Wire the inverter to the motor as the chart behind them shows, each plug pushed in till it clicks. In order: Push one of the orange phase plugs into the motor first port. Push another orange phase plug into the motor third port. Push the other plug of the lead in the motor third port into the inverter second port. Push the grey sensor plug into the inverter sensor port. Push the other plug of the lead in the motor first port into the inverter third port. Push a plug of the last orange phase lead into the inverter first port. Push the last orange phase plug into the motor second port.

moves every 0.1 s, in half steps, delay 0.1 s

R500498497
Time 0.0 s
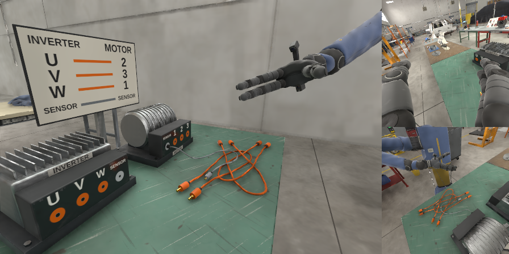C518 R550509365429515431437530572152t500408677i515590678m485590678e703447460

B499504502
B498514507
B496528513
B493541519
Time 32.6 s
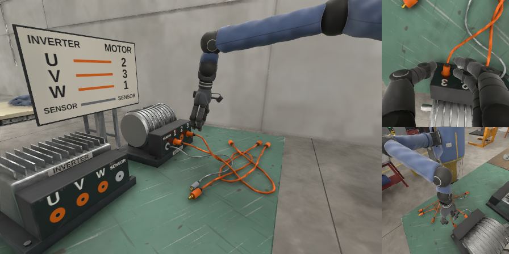C518 R511566467490598515458510410038t500469677i515530678m485530678e626457428

R516492402538468519500e596540513
R502496387534464512500e551522506
R487500375525460503500e510502501
R481504372515460493500e483492499
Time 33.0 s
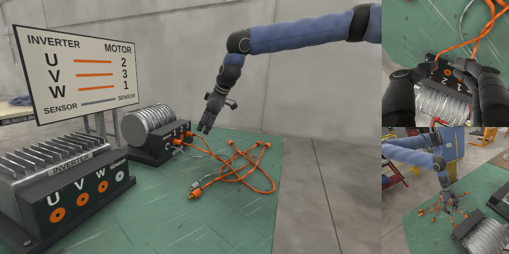C518 R515563448469587538475531408038t500469677i515530678m485530678e645462430

R477504375509460487500e466490498
R477504377506460487500e457490496
R479504378507458489500e454488494
R479504378507458489500
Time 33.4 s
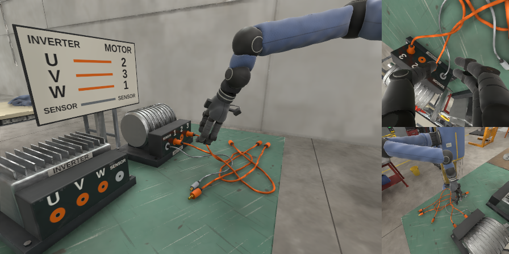C518 R511564422463585536504541409038t500469677i515530678m485530678e638459430

R478504376503460482500
R475506378493460471500
R473512387482460460500e402478477
R475524393473460451500e389484471
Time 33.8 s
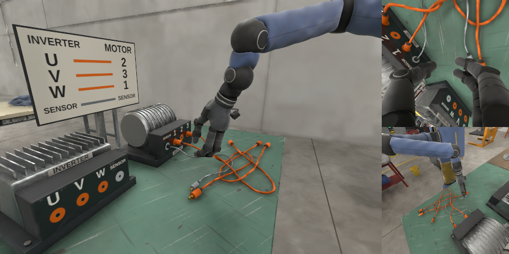C518 R506565397465589527535540415038t500469677i515530678m485530678e623455427

R477538403473462451500e381500469
R478548417477464456500e380508465
R483550435482472469500e403494462
R490542454491482482500e431494470
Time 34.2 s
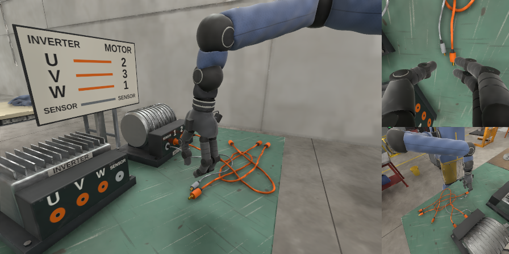C518 R502573377492600505566509425038t500469677i515530678m485530678e599453420

R497526473496492493500e464502485
hold
R499500498
R499496498500500500500
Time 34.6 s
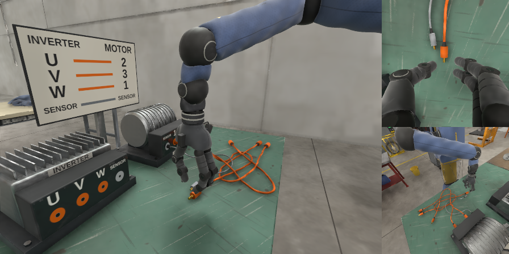C518 R501580370500600500573500431038t500469677i515530678m485530678e590451416

Rt500502500i500499500m500498500
R501506502500498500500t500502499
R506520510500496500500t500510497i500492498m500492498
R510532512500494500500t500504500i500496500m500496500
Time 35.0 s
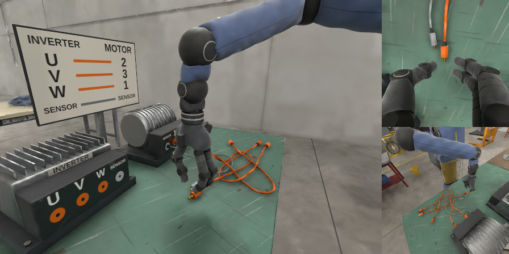C518 R501580370500600500573500431037t500470677i515529678m485529678e589452416

R509538511500492500500t500507498i500494498m500494498
R506540506t500514495i500489496m500488496
R504540502t500498501i500500501m500501501
R507530507i500504502m500505502
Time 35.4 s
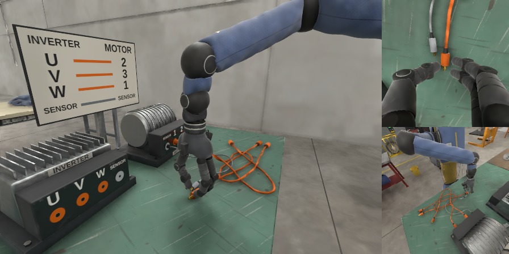C518 R503588373500600499576499435017t500481674i515521676m485520676e590457418

R514516515
R516504518
R513502513
R507502507
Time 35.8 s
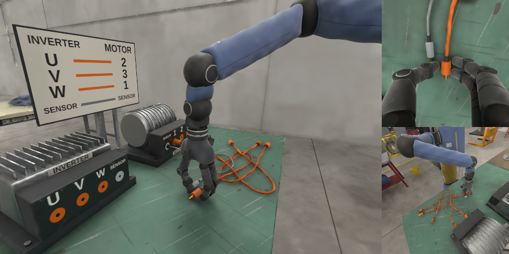C518 R505593376500600499576500435026t500475676i515524678m485524678e592460420

Re499496498
Rt500498501
Ri500501501
Rt500499501
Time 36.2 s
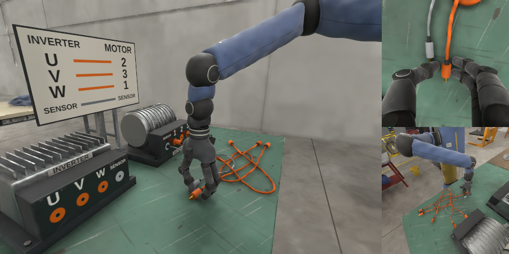C518 R506593377500600499576500435027t500475676i515524678m485524678e593459420

R502502499502498499500t500504500i500496500m500496500
R503502498
R505502497t500505500i500495500m500496500
Rt500505500i500496500m500496500
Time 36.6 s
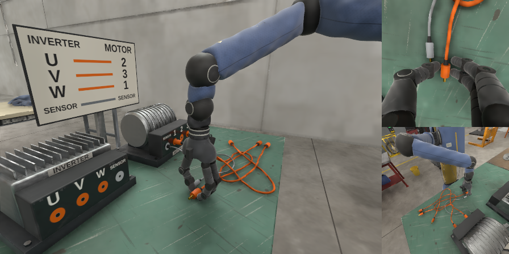C518 R506593377500600500576500436021t500478676i515521678m485521678e593458420

Ri500496500m500496500
Rt500499500i500495500m500501500
hold
Ri500496500
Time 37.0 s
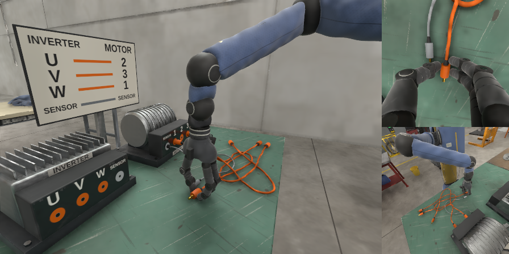C518 R506593377500600500577500436017t500479677i515516678m485520678e593458420

Ri500495500
Rt500501500i500499500m500499500
Rt500513495i500492496m500491497
Rt500524490i500484493m500482494
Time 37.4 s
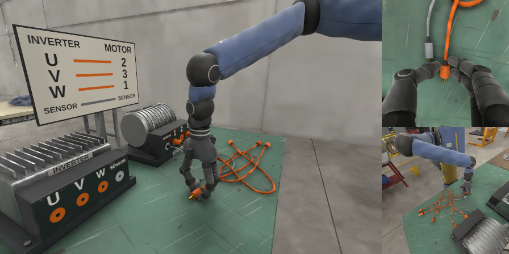C518 R506593377500600500576500436016t500478676i515514678m485521678e593458420

R501500497t500530486i500478490m500477491
R500484496501500502500t500528486m500478491
R498458494503500505500i500478490
R498422494511506517500
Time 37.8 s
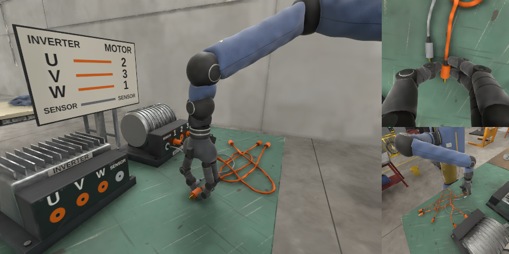C518 R506592377500600500576500436012t500482676i515513677m485519677e593458420

R499394491519512533500
R501380487523518544500e579444509
R501378487523520552500e579446505
R500380488518522548500e568446499
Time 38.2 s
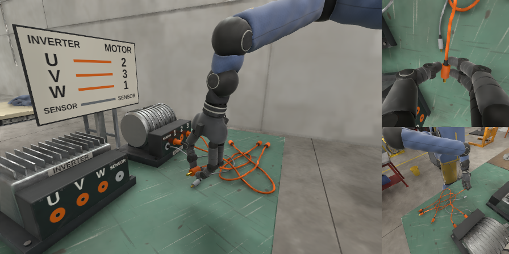C518 R505570376476596515566528430012t500482675i515513677m485519677e605448421

R495382489508520535500e554448492
R491380489499520522500e544444487
R491380489493520511500e538442481
R490378488491520508500e533440477
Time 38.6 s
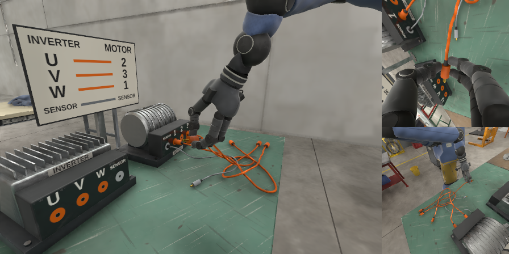C518 R504545375457587525547545424012t500482675i515514677m485519677e617435419

R485378484490518506500e524444475
R480378480489518505500e517446475
R476382477489520505500e509450473
R468386473487520506500e502452470
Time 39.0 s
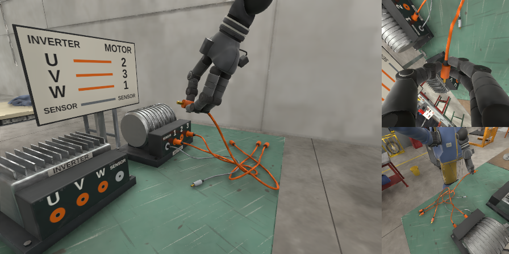C518 R501520372456587524534540415012t500482675i515514677m485519677e622422413

R461390465488518507500e494454468
R451398456486518509500e480458468
R441408448484518508500e464464466
R426432440484518508500e446476468
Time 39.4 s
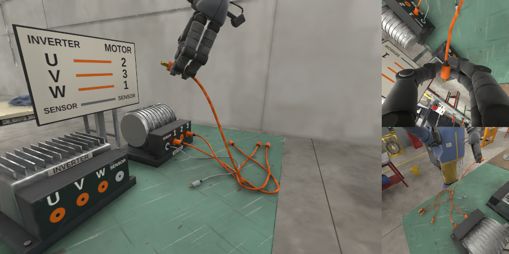C518 R492498365455587521519533407012t500482675i515514677m485519677e620411406

R417456432485518510500e429486470
R411486426483518511500e416502473
R412512428482518509500e413514479
R419544435484516508500e413532486
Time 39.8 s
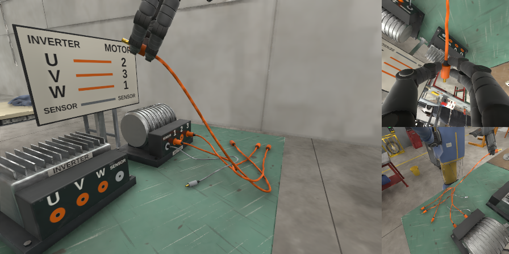C518 R474492351452586517505522403012t500482675i515514677m485519677e605407398

R427568445485516510500e415546497
R439588456485518510500e423560506
R451598467485518507500e431566511
R462610477487518506500e438572514
